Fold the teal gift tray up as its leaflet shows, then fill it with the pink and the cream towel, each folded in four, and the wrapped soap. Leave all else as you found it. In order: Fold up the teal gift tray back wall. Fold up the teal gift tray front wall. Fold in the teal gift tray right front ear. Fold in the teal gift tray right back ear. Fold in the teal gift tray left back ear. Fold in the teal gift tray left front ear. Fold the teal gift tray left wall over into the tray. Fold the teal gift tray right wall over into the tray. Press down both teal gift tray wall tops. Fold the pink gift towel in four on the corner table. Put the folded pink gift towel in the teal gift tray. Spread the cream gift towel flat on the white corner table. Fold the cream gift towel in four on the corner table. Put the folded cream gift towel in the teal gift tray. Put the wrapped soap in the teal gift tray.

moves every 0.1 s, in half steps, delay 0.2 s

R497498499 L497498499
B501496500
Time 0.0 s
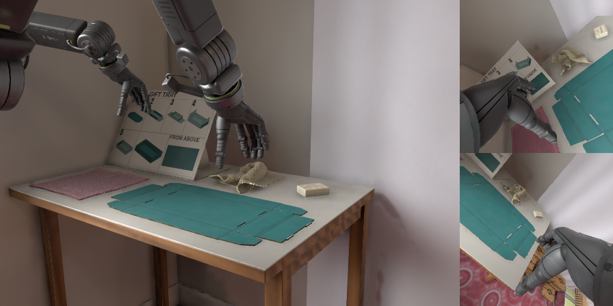C512 R502541428500600500554500584081t513490603i518589604m503590605r489590602l476588586e460441369 L437528521500600500446500416081t513510603i518411604m503410605r489410602l476412586e349473511

B504486500
B508473500
B512460500
B514450500
B516444500
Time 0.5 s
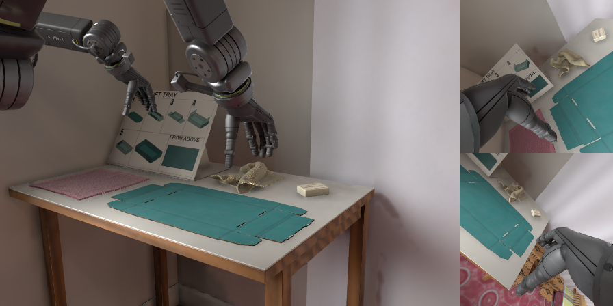C512 R506540427500600500554500584081t513490603i518589604m503590605r489590602l476588586e465441368 L441528520500600500446500416081t513510603i518411604m503410605r489410602l476412586e354473509

B517442500
B517444500
B515449500
B512457500
B509468500
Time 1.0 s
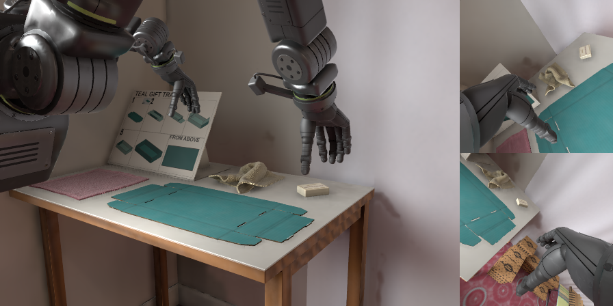C512 R538541418499600500554500584081t513490603i518589604m503590605r489590602l476588586e493441360 L473528510499600500446500416081t513510603i518411604m503410605r489410602l476412586e382473501

B505482500
hold
hold
hold
hold
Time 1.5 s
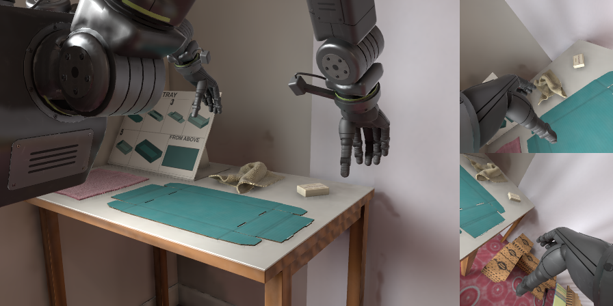C512 R550541414499600500554500584081t513490603i518589604m503590605r489590602l476588586e507441355 L485528507499600500446500416081t513510603i518411604m503410605r489410602l476412586e396473497

hold
hold
hold
hold
hold
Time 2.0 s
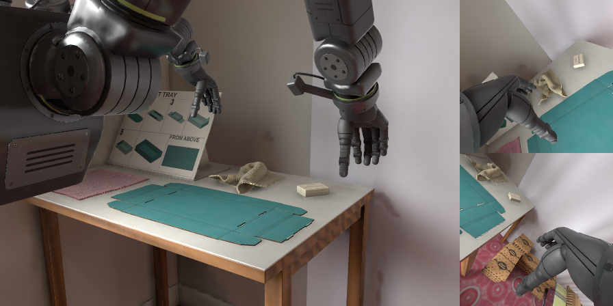C512 R550541414499600500554500584081t513490603i518589604m503590605r489590602l476588586e507441356 L485528507499600500446500416081t513510603i518411604m503410605r489410602l476412586e396473497

hold
hold
hold
Ri499500500m500490501r500495501l500499500
Ri497500500m500463490r500472498l501485506
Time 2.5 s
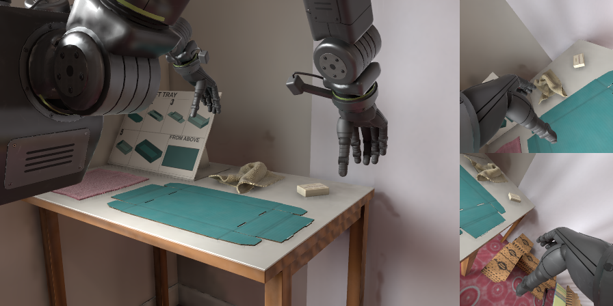C512 R549541414500600500554500584081t513490603i518589604m503590605r489590602l476588586e507441356 L484528507499600500446500416081t513510603i518411604m503410605r489410602l476412586e396473497

Ri496500500m501451469r501448478l504459500
Ri496500500m502464462r502455460l506448478
Rm501485472r500477459l504465462
Rr501495476l502488468
Rm500498494l500500485
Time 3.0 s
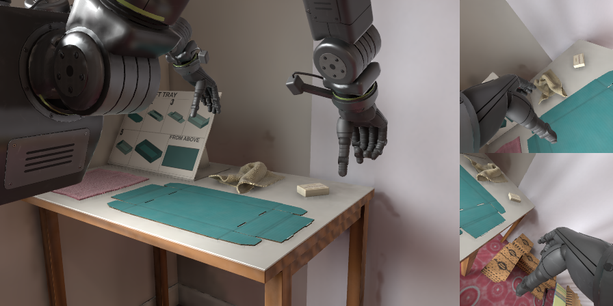C512 R549541414500600500554500584061t513490603i513589604m505538572r491535572l482536576e507441356 L484528507500600500446500416081t513510603i518411604m503410605r489410602l476412586e396473497

Rm500500496r501499497l500500495
Rr500500498l500500497
Rr500500499 Li499500500m500510501r500506501l500501500
Li497500500m500537490r500528499l501515506
Li496500500m501549469r501551478l504541500
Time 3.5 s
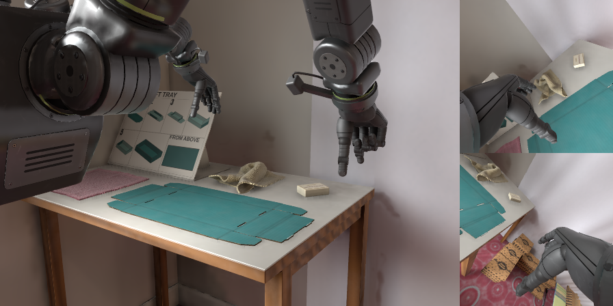C512 R549541414500600500554500584061t513489603i513589604m505537562r492534556l482533551e507441356 L484528507500600500446500416081t513510603i518411604m503411605r489410602l476412586e396473497

Li496500500m502535462r502546457l506552478
Lm501515472r501525461l504535462
Lr501504477l502512468
Lm500502494r500500494l500500485
Lr500500498l500500495
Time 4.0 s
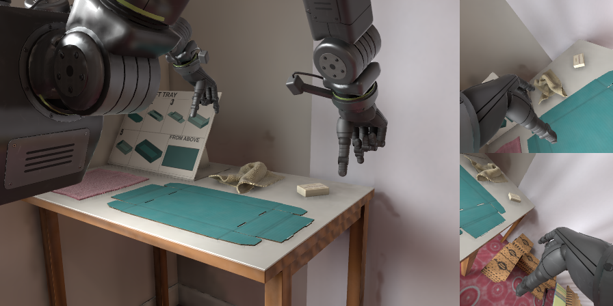C512 R549541414500600500554500584061t513489603i513589604m505537562r492534556l482533550e507441356 L484528507500600500446500416061t513511603i513412604m505462567r491467562l482468560e396473497

Lr500500498l500500497
L498502495496500500500
L498508486490500498500
L500516471479500498500r500500499e503504501
L501524458471500498500e504500498
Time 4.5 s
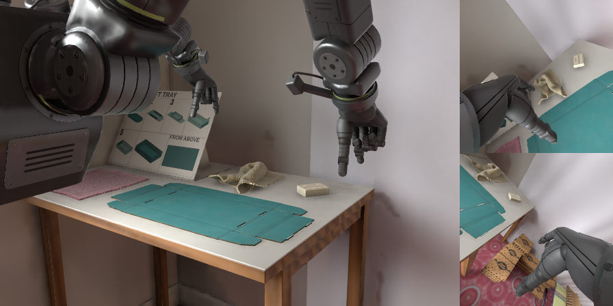C512 R549541414500600500554500584061t513489603i513589604m505537562r492534556l482533550e507441356 L484529507499600499446499416060t513511603i513412604m505464563r491466556l482467550e396473497

L503530442459500496500e505498498
L504534426449498494500e506502499
L508532414439496492500e506504499
L511528401431492491500e507508501
L517520394421486489500e509508500
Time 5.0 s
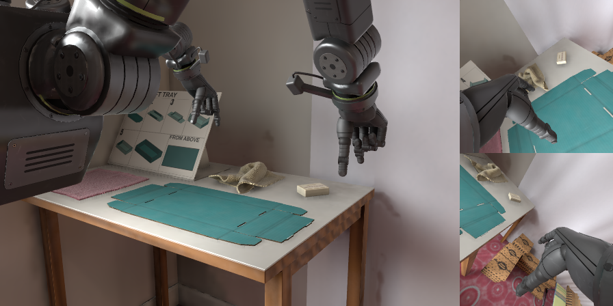C512 R549541414500600500554500584061t513489603i513589604m505537562r492534556l482533550e507441356 L485534496502597475446480418060t513511603i513412604m505464563r491467556l482467550e397473497

L523508389413478486500e509506500
L530494390408470484500e509508500
L539478400402460482500e507508501
L547466418401448483500e507510501
L555456443397436484500e507510501
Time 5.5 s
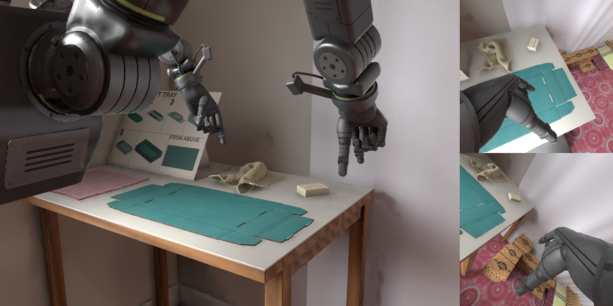C512 R549541414500600500554500584061t513489603i513589604m505537562r492534556l482533550e507441356 L490536473515569429453442434060t513511603i513412604m505464563r491467556l482467550e398474497

L564452472398426486500e507510501
L569456507399414490500e509510500
L569468542404404495500e509510500
L562488575408394504500e507510501
L546510604411386511500e508514503
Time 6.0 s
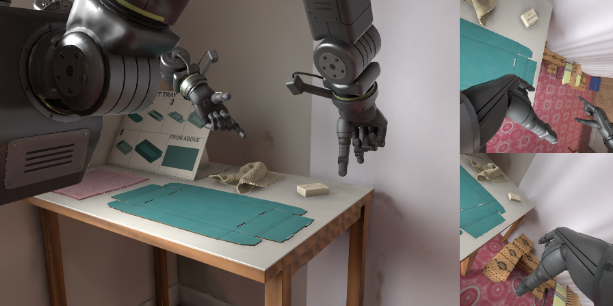C512 R549541414500600500554500584061t513489603i513589604m505537562r492534556l482533550e507441356 L504526464558509419469410468060t513511603i513412604m505464563r491467556l482467550e400475496

L526534628412378519500
L501554646412372528500
L471570657407368532500e491518510
L443580657402366535500e482524514
L415590645394366536500e470532520
